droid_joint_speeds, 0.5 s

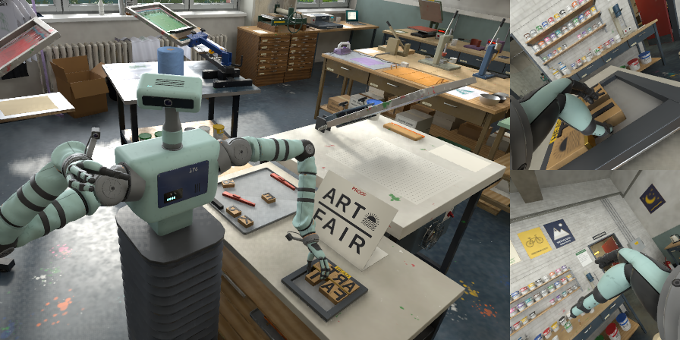R joints 30 82 29 132 66 -83 147, 395 -346 677, 88 48 3, 44 -82 35, 81, tips 13 -10 103, 18 89 104, 3 90 105. L joints 30 85 -84 106 103 35 -21, 390 380 34, 35 -31 -88, -93 -2 -36, 51, tips 12 -7 105, 18 -71 105, 4 -72 105. Torso joints 360. Base. Camera 1043 -560 1083, -65 58 -49, 63 77 9

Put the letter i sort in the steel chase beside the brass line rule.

[0.00, 0.00, 0.00, 0.00, 0.00, 0.00, 0.00, 0.00, 0.000, 0.000, 0.000, 0.000, 0.000, 0.000, 0.000, 0.000, 0.000, 0.08, -0.07, 0.02, -0.12, 0.05, -0.11, 0.05, 0.36, 0.000, 0.000, 0.000, 0.000, 0.000, 0.000, 0.000, 0.000, 0.000, 0.000, 0.000, 0.000, 0.000]
